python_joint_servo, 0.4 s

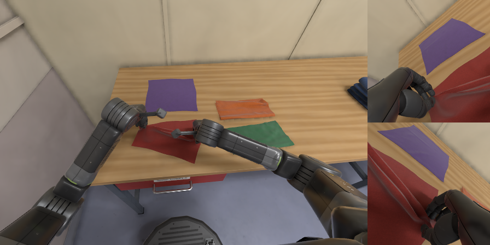R joints 41 31 -62 111 14 -86 67, 460 -105 813, 2 0 -100, 100 -7 2, 17, tips 16 34 122, 21 65 124, 4 68 124, -13 68 122, -28 71 109. L joints 34 18 -35 114 10 -97 40, 485 110 899, 5 0 -100, -100 0 -5, 0, tips 17 -45 122, 22 -59 126, 4 -58 124, -13 -54 122, -28 -56 109. Torso joints 302. Base. Head -6 49. Camera 85 -8 1388, 63 -7 -77, -10 -99 0
right.servo_j([0.710, 0.544, -1.074, 1.941, 0.241, -1.495, 1.163])
right.gripper.move(0.017)
right.move_thumb(0.016, 0.034, 0.122)
right.move_index(0.021, 0.065, 0.124)
right.move_middle(0.004, 0.068, 0.124)
right.move_ring(-0.013, 0.068, 0.122)
right.move_little(-0.028, 0.071, 0.109)
left.servo_j([0.594, 0.318, -0.619, 1.995, 0.175, -1.693, 0.690])
left.gripper.move(0.000)
left.move_thumb(0.017, -0.045, 0.122)
left.move_index(0.022, -0.059, 0.126)
left.move_middle(0.004, -0.058, 0.124)
left.move_ring(-0.013, -0.054, 0.122)
left.move_little(-0.028, -0.056, 0.109)
torso.move(0.302)
base.move(0.000, 0.000, 0.000)
head.move(-0.100, 0.849)

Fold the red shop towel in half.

right.servo_j([0.710, 0.544, -1.073, 1.940, 0.246, -1.499, 1.160])
right.gripper.move(0.041)
right.move_thumb(0.015, 0.018, 0.125)
right.move_index(0.021, 0.076, 0.126)
right.move_middle(0.004, 0.072, 0.126)
right.move_ring(-0.013, 0.072, 0.122)
right.move_little(-0.028, 0.073, 0.109)
left.move_thumb(0.018, -0.061, 0.115)
left.move_index(0.020, -0.047, 0.121)
left.move_middle(0.004, -0.054, 0.122)
left.move_ring(-0.013, -0.053, 0.122)
left.move_little(-0.027, -0.056, 0.109)
